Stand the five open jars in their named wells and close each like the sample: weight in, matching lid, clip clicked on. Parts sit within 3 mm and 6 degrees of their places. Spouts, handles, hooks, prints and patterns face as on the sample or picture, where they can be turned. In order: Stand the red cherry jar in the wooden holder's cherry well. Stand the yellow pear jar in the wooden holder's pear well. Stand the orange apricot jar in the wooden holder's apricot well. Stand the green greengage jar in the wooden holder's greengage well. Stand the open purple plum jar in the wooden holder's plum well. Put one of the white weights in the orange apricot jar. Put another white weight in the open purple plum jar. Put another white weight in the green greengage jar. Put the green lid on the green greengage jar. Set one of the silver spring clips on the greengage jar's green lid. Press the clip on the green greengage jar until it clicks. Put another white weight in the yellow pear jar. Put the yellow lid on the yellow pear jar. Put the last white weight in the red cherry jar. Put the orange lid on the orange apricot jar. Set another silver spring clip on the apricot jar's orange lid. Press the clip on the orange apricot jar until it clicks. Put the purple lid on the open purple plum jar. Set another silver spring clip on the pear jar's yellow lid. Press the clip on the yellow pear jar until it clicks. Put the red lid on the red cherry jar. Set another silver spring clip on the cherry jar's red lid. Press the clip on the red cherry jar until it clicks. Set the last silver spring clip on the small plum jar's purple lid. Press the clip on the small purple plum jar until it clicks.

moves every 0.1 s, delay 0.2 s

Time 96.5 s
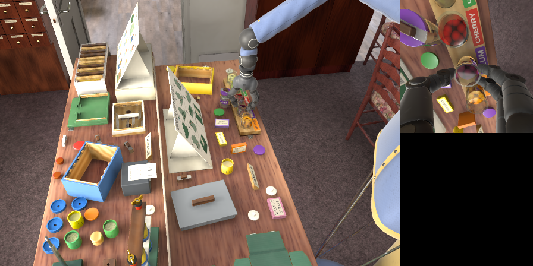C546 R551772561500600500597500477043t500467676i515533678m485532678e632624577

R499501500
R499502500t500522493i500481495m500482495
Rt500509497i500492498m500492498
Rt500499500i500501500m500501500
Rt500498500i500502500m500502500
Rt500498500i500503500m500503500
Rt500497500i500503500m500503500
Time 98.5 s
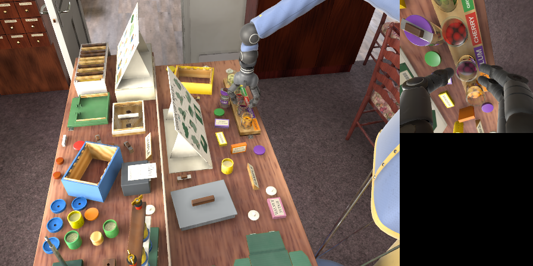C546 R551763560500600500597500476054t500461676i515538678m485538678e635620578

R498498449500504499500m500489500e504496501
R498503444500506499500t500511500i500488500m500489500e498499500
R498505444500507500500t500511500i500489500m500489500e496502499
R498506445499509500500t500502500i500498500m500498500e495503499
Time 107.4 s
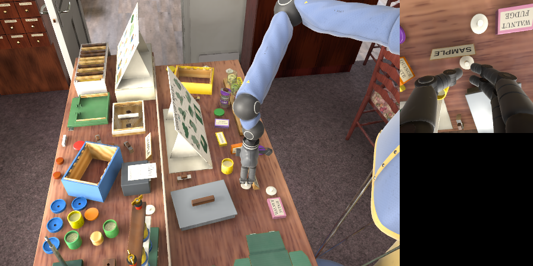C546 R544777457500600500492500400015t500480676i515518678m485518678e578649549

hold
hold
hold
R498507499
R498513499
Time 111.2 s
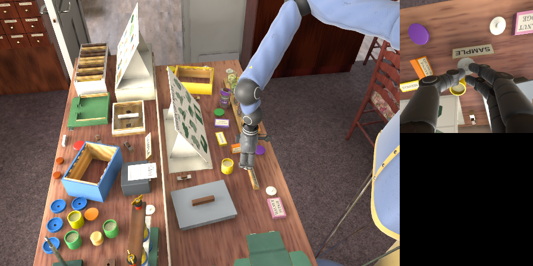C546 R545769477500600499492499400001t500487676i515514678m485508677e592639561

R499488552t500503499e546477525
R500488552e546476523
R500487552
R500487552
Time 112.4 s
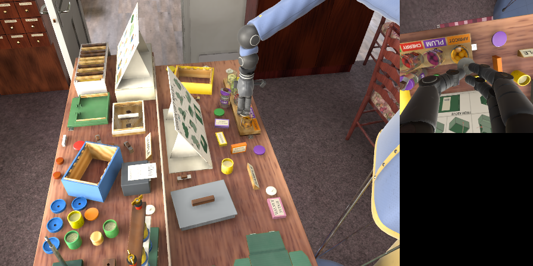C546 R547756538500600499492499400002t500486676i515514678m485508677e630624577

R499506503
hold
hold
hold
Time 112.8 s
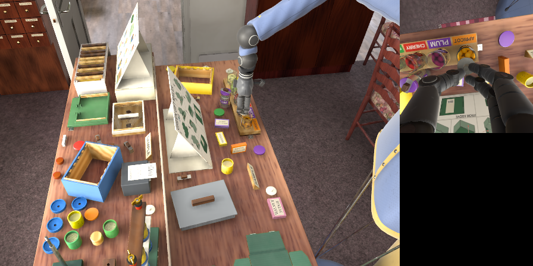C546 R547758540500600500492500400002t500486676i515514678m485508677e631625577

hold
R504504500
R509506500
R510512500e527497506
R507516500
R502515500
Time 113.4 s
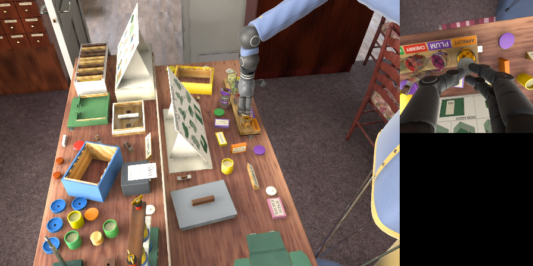C546 R550759540500600500492500400002t500486676i515514678m485508677e633625578

R500511500
hold
R499503500
hold
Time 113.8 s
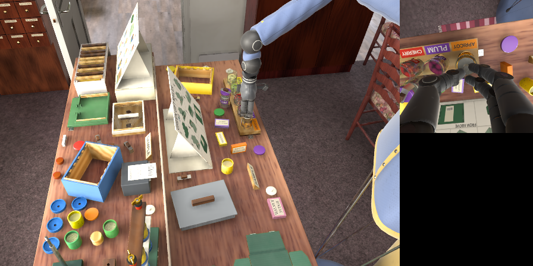C546 R552764540500600500492500400002t500486676i515514678m485508677e633627577

hold
Rt500502499i500496499
Rt500501500i500499500
Rt500499500i500501500m500501500
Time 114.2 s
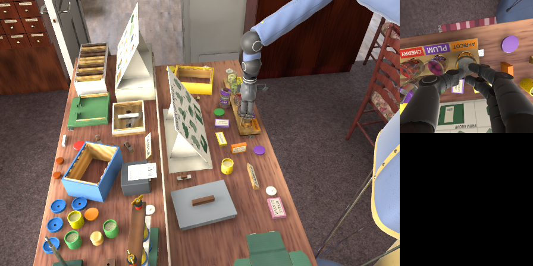C546 R552764540500600500492500400002t500486676i515514678m485508677e633627577

Rt500498500i500502500m500503500
Rt500496500i500503500m500504500
Rt500495500m500508501
Ri500502500m500507501
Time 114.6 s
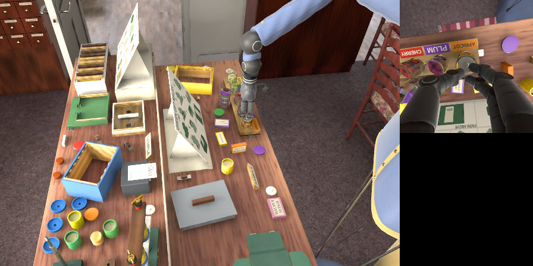C546 R552764540500600500492500400005t500485676i515515678m485510677e633627577

hold
hold
Rm500501500
Rm500501500
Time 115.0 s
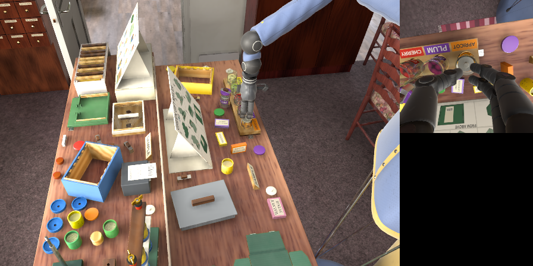C546 R552764540500600500492500400014t500481677i515517679m485517678e633627577

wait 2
R499496499
R499491496
R501488486
R504489474500502500500
R507496460500505500500e509496502
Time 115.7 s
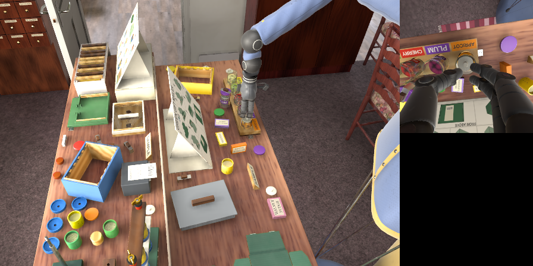C546 R552761539500600500492500400014t500481677i515517679m485518678e633626578

R509504451500509500500e502501500
R510509447500514499500e497507499
R510511449500517500500e495508498
R510512450500519500500
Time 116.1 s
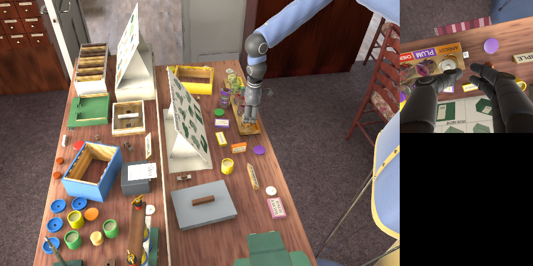C546 R556760521500600500482500402014t500481677i515517679m485518678e628628576

R510511449499519500500
R510511448499519500500
R510511448499519500500e482513492
R509510449500519500500
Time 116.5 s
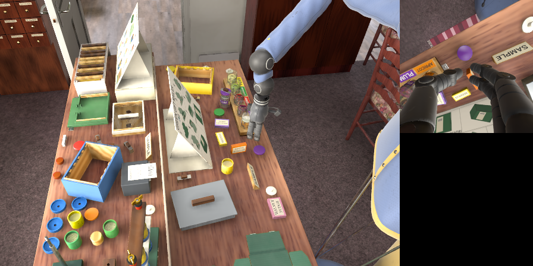C546 R560764500500600500456500410014t500481677i515517679m485518678e617635573

R509510449500519500500
R510511448499519500500
R511512449499519500500e472520482
R510512449499516500500e467520477
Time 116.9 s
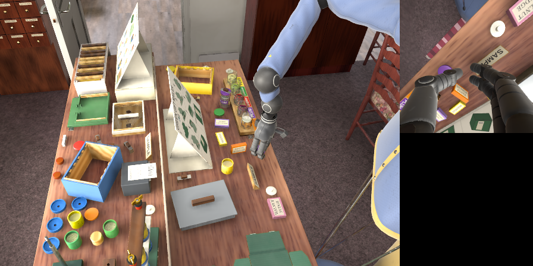C546 R564768478500600501433500426015t500481677i515517679m485518678e603643566

R509513451500511500500e465521475
R508516460500506499500
R505517472
R502515485
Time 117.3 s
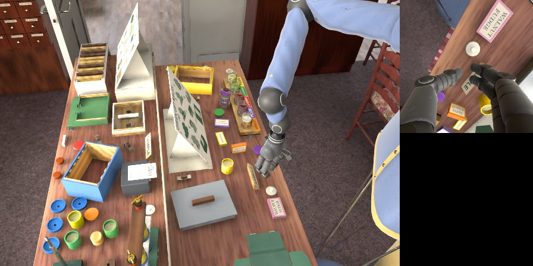C546 R569773457500600500419500441015t500481677i515517679m485518678e587652555

R501511493
R500507498
hold
hold
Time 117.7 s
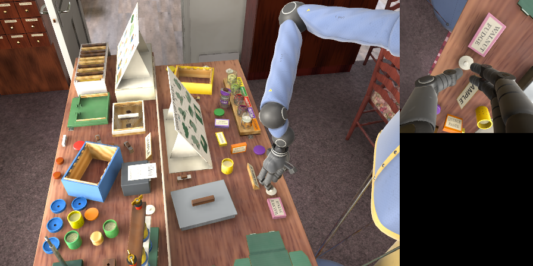C546 R570778451500600500419500442015t500481677i515517679m485518678e585657551

hold
hold
R499507499500501500500
R499513499
R499519500500500500500
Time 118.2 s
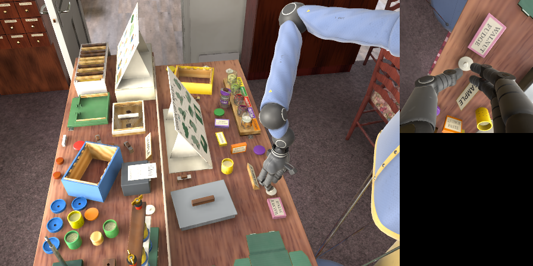C546 R570779451500600500418500442015t500481677i515517679m485518678e585657551

R498521500
R499517500
R499512500
hold
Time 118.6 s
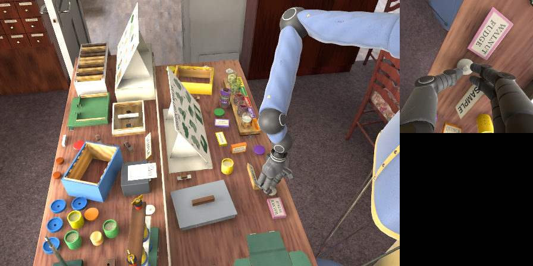C546 R570786451500600500418500442015t500481677i515517679m485518678e586662551

Ri500501500
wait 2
R499503499i500501500
R499502499t500504500i500497500m500496500
Ri500496500m500495500e500497502
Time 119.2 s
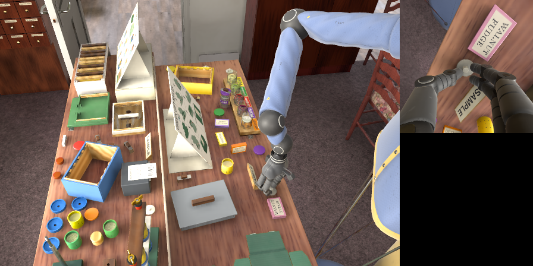C546 R570786451500600500418500442014t500481676i515517678m485518678e587663551

Rt500504500i500496500m500495500
Rt500504500i500496500m500500499
Rt500501500i500499500m500499499
Rt500503499i500497499m500497499
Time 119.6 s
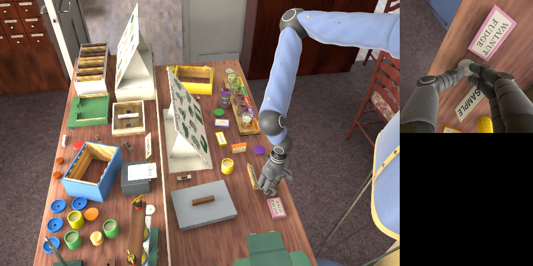C546 R570786451500600500418500442008t500484676i515514678m485514678e586662550

Rt500506497i500495497m500494498
Rt500507496i500494497m500494498
Rt500506498i500494498m500496499
Rt500502500i500496499m500500501
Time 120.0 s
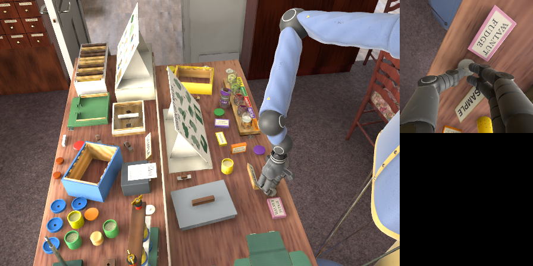C546 R570787451500600500418500442003t500486675i515514677m485509676e586662550

Rt500501500m500502501
R499502500
Ri500496499
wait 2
R499497500
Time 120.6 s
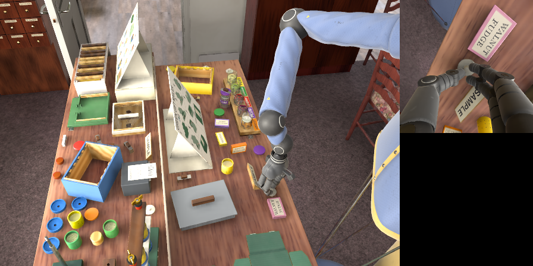C546 R570786451500600500418500442004t500486676i515514678m485510677e586662551

R499491501
R497482504
R496475510
R494474523
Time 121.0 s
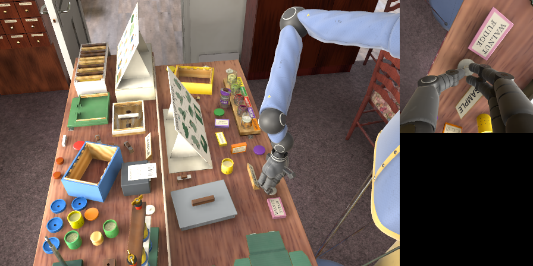C546 R570782451500600500418500442004t500486676i515514678m485510677e586659552

R491479535t500503499m500499500e527469527
R490484545t500502499
R489488550
R488491551
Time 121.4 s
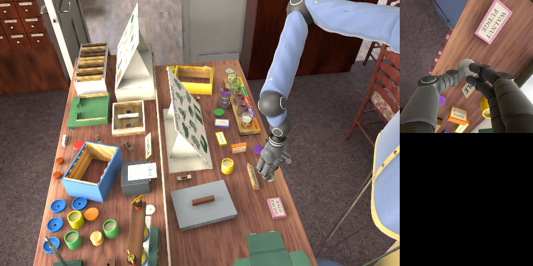C546 R567772465500600500418500442004t500486676i515514678m485510677e596648561

R487492552e546475526
R488491551e545475523
R488491551e546477521
R488491552e547479519
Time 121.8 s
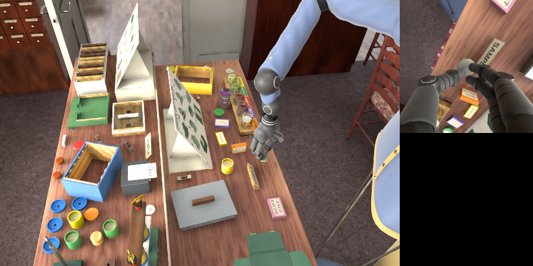C546 R563767487500600500418500442004t500485676i515514678m485509677e612639570

R488491551e544480516
R488491551
R488491551
R488491552
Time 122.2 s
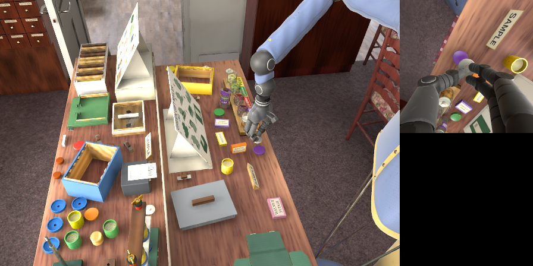C546 R559763509500600499418499442004t500485676i515514678m485509677e626632575

R487491553
R488492552e535484508
R488492551e532483507
R487492552
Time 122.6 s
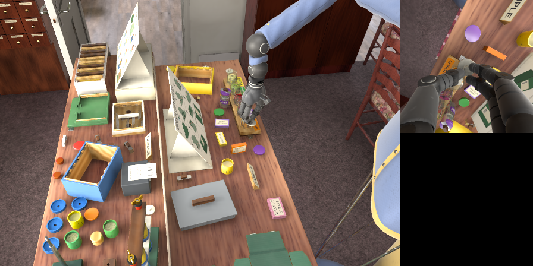C546 R555759531500600499418499442004t500485676i515514678m485509677e635628578

R488493553
R488493551
R489496547
R491502538
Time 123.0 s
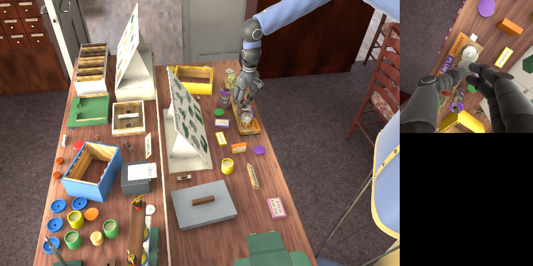C546 R550755553500600499418499442004t500485676i515514678m485509677e640625579

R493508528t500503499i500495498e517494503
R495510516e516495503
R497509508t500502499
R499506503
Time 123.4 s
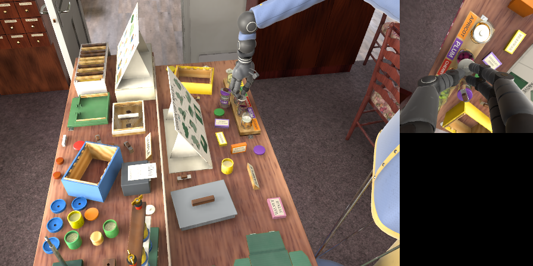C546 R548757566500600499418499442004t500485676i515514678m485509677e639624579

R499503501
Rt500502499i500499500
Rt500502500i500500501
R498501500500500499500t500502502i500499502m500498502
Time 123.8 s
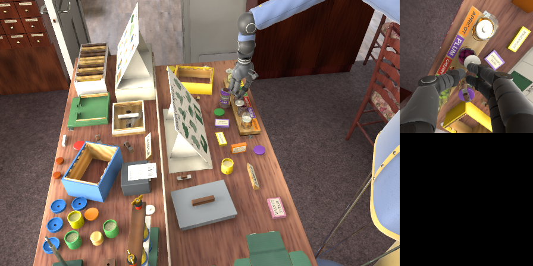C546 R548758567499600500418499442000t500487675i515510676m485509677e639625579

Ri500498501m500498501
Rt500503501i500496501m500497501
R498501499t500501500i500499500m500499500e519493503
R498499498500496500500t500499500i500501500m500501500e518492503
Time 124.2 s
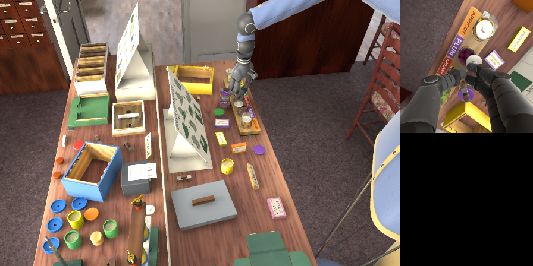C546 R548758567500600500418500442000t500489677i515509678m485508678e638625579

R497498497500491500500t500494500i500506500m500506500e518492503
R497499497500487500500t500492500i500509500m500510500
R496500496500483500500t500492500i500508500m500509500
R496501496500481500500m500506500
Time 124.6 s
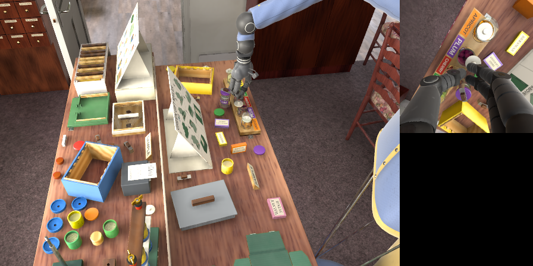C546 R547756566500600500425500433005t500485677i515513678m485512678e637623578

R495501495500481500500t500498500
R496501495500481499500e513491503
R496502495500481499500e514489503
R495502495500481500500
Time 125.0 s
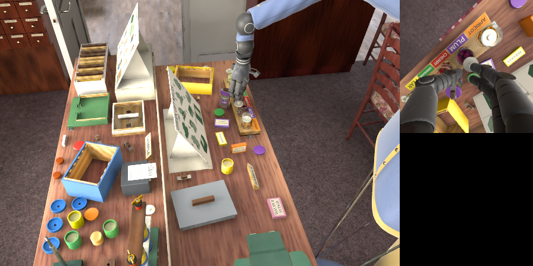C546 R546756564500600500447500415015t500481677i515518678m485518678e635622578

R495501495500481500500
R495501495500483500500
R495501495500486500500
R496502496500491499500
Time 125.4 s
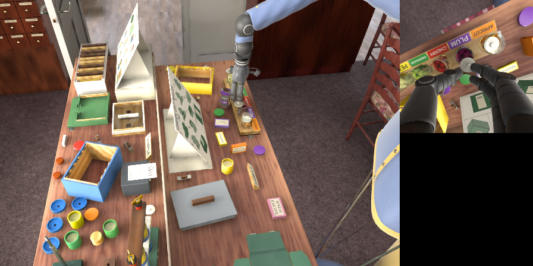C546 R545756562500600500471500404015t500481677i515518678m485518678e633621578

hold
hold
hold
hold
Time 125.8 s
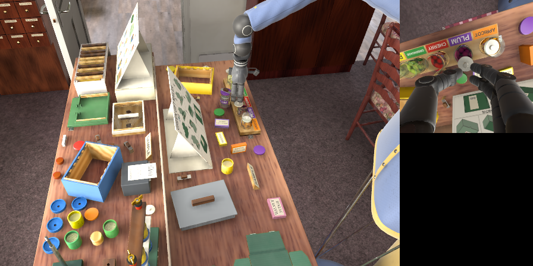C546 R544756561500600500479500402015t500481677i515518678m485518678e631621578

R500505500
R500510501
R500515501
R499516501
R499514500
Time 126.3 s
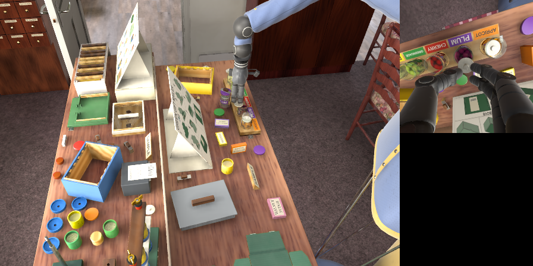C546 R544760561501600500479500402015t500481677i515518678m485518678e631623577

R498509500
hold
R499503500
hold
